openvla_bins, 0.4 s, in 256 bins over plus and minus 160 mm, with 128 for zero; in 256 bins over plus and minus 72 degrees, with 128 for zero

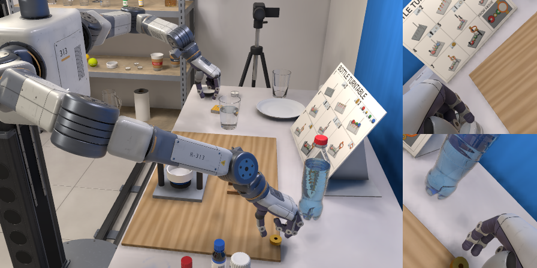R 176 230 948, 0 88 47, 100 -3 6, 40, tips 14 19 124, 24 74 125, 6 74 125, -10 40 66, -21 39 60. L 25 -137 1420, 0 89 46, -96 -13 25, 14, tips 15 -26 124, 15 -68 126, 6 -43 74, -9 -40 66, -21 -39 59. Camera 689, 0 -89 -46

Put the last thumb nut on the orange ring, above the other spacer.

128 130 128 128 128 128 106 128 128 128 128 128 128 128 128 128 128 128 128 128 128 128 128 128 128 128 128 128 38 128 128 128 128 128 128 128 128 128 128 128 128 128 128 128
